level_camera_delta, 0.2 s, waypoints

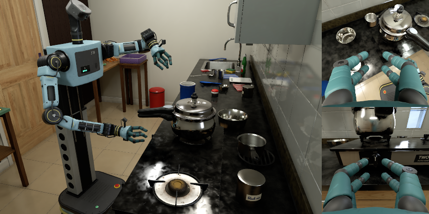R -104 666 1191, 96 5 -26, -26 0 -97, 28, tips 19 -23 130, 19 21 130, -19 22 130, -19 -22 130. L 26 326 1432, 49 74 -45, -68 0 -74, 30, tips 19 23 131, 19 -23 131, -19 -23 131, -19 23 131. Base. Camera 735, 0 38 92, 100 1 0

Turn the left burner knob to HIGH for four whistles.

R524504494500500498505t500498501i500504501m500503501r500496501 L499499500500500500499t500500500i500500500m500500500r500500500 B500500500
